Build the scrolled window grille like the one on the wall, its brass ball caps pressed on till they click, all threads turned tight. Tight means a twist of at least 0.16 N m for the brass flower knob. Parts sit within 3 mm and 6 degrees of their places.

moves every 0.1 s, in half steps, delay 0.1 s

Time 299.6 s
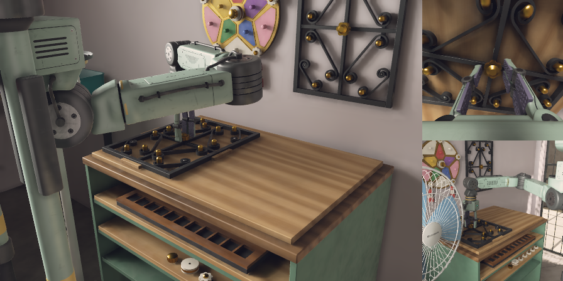C521 R476611546500600500551500586043e513551464

R500500500500440500500
R500500500500410500500
R500500500500390500500e500506500
R500500500500378500500
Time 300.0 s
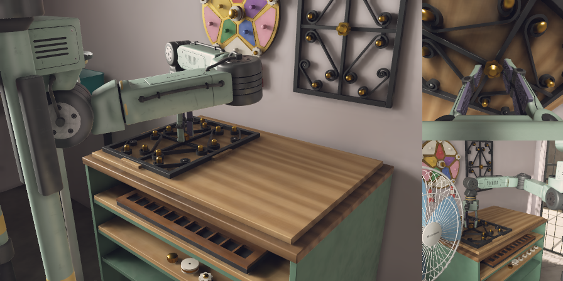C521 R476611546500600500514500599043e513552464

R500500500500378500500e502506501
R500500500500380500500
R500500500500378500500e500504500
R500502500500378500500
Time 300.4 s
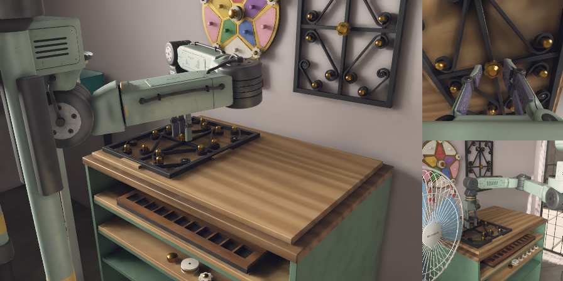C521 R476610546500600500433500574043e514553464

R500500500500376500500e502504501
R500500500500378500500
R500500500500378500500e499502504
R500500500500380500500
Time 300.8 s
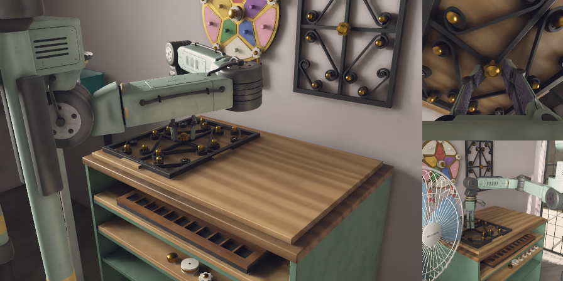C521 R476610546500600500400500495043e514555464

R500500500500380500500e502504501
R500500500500380500500
R500500500500378500500e499502502
R499500502500376500500
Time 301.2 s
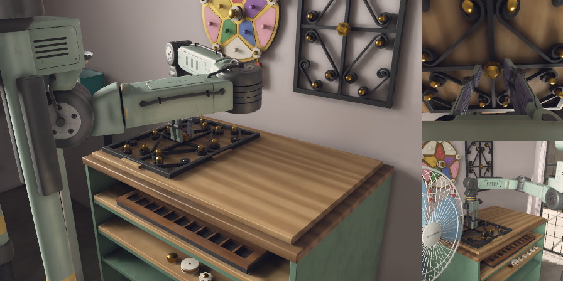C521 R476610546500600500439500421043e514556465

R500500500501376498500e500502500
R500500500502378501500
R500500500500378500500e503502499
R500500500500380500500
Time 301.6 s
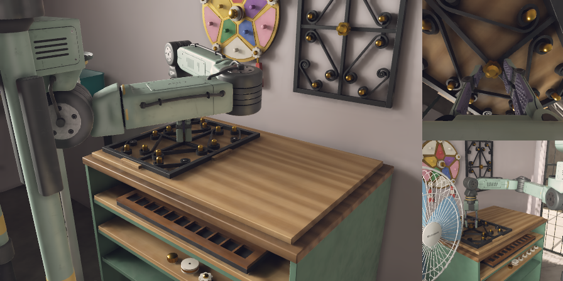C521 R476610547500600500523500403043e514557465

R500500500500380500500e500500500
R500500500500376500500
R500500500500388500500e500502500
R500500500500414500500
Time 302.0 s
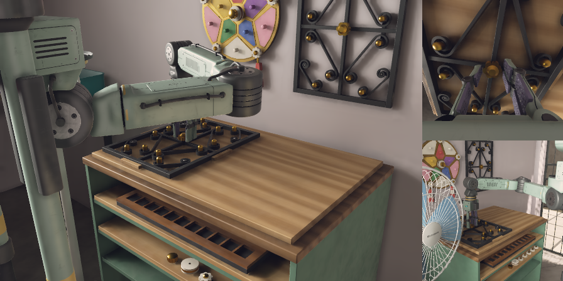C521 R476610547500600500589500455043e514558465

R500500500500444500500
R500500500500474500500
hold
R500500500500500500500
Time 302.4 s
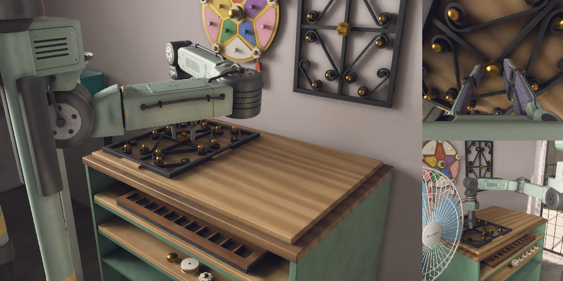C521 R476611547500600500600500499043e514559465

hold
R500500500500500500484
hold
hold
hold
